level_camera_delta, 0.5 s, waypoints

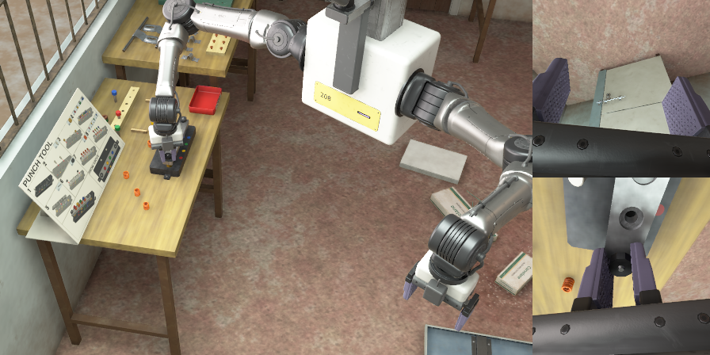R -270 1356 1485, -1 100 0, 97 1 22, 21. L 332 991 694, 0 100 0, 78 0 -62, 94. Base. Camera 1428, 2 70 72, 100 -2 0

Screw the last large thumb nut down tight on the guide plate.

R501500501500502500515 L500500500 B500500500
